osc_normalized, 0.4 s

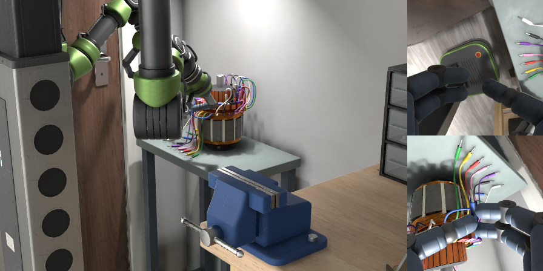R 406 127 142, 29 53 -80, -76 64 15, 0, tips 0 -7 127, 12 9 131, -12 5 131. L 334 273 209, -18 8 -98, 86 -47 -19, 13, tips 0 16 130, 12 -14 131, -12 -14 131. Base. Camera -619 -1353 672, 55 77 -32, 81 -59 -1

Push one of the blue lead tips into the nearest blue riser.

[0.063, 0.131, 0.126, 0.314, -0.260, -0.461, 1.00, 0.000, 0.000, 0.000, 0.000, 0.000, 0.000, 0.000, 0.000, 0.000, 0.000, 0.000, 0.000, 0.000, 0.000, 0.000, 0.79, 0.000, 0.000, 0.000, 0.000, 0.000, 0.000, 0.000, 0.000, 0.000, 0.000, 0.000, 0.000]
